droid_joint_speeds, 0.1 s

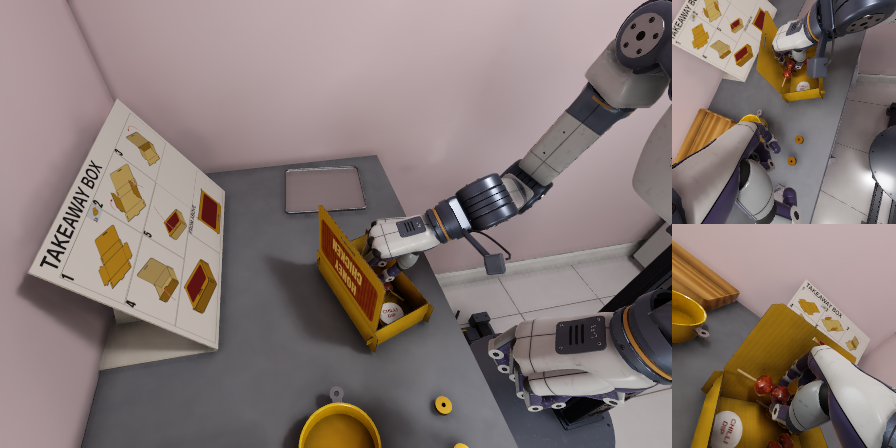R joints 6 13 -29 122 -19 -73 37, 526 -126 93, 37 -3 -93, 93 -8 37, 10, tips 15 29 124, 16 63 126, 7 44 63, -10 43 56, -22 42 51. L joints 72 47 -71 129 71 -87 40, 401 119 192, -24 20 -95, -74 60 31, 32, tips 15 -15 108, 15 -79 109, 6 -44 74, -10 -40 66, -21 -39 59. Torso joints 719. Base. Camera 672 203 593, -17 -67 -72, -97 23 1

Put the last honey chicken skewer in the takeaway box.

[-0.14, 0.04, 0.00, -0.17, -0.08, 0.29, 0.12, 1.00, 0.000, 0.000, 0.000, 0.000, 0.000, 0.000, 0.000, 0.000, 0.000, 0.000, 0.000, 0.000, 0.000, 0.000, 0.000, 0.00, -0.01, 0.00, 0.00, 0.00, -0.01, 0.01, 0.66, 0.000, 0.000, 0.000, 0.000, 0.000, 0.000, 0.000, 0.000, 0.000, 0.000, 0.000, 0.000, 0.000, 0.000, 0.000, 0.000, 0.000, 0.000, 0.00]
